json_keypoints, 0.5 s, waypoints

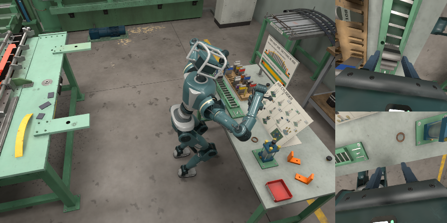R 291 -321 1091, -1 0 -100, 0 -100 0, 54. L 325 275 963, 0 0 -100, -100 0 0, 61. Base. Camera -487 -1217 2229, 14 67 -73, 98 -22 -1
{"right": {"points": [291.4, -320.9, 1211.2, 290.5, -284.2, 1091.1, 290.6, -358.4, 1091.4]}, "left": {"points": [324.5, 275.1, 1082.6, 284.6, 275.3, 962.4, 365.5, 275.1, 962.7]}, "base": [0.0, 0.0, 0.000]}

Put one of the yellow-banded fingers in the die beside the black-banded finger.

{"right": {"points": [291.3, -321.1, 1211.4, 290.5, -284.4, 1091.2, 290.5, -358.5, 1091.5]}, "left": {"points": [377.8, 296.0, 1125.4, 336.1, 296.3, 1005.3, 419.9, 296.1, 1005.4]}, "base": [-0.1, 0.2, 0.000]}
